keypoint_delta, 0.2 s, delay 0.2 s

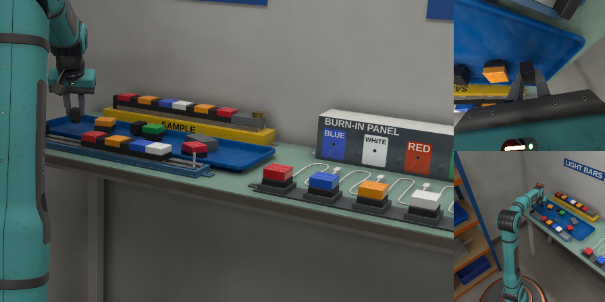R -373 389 1764, -2 88 47, -100 0 -5, 23. Camera 453, 1 26 97, 100 -5 0

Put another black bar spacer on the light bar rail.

R537458458489500496534500502
